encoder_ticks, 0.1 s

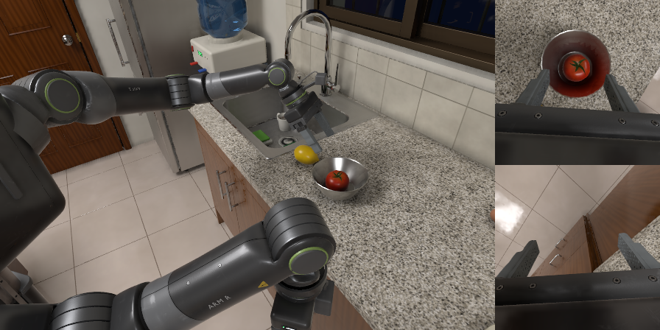R joints 61 -21 58 -4 -116 29, 596 67 1063, 0 0 -100, 0 100 0, 110. L joints 16 66 81 76 -67 160, 571 563 1068, 57 -15 -81, -25 -97 0, 75. Torso joints 823. Camera 640 -163 1556, -30 73 -61, 95 30 -10
2744,1810,2706,2000,729,2374,110,2226,2794,2970,2912,1286,3869,75,823

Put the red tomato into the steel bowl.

done
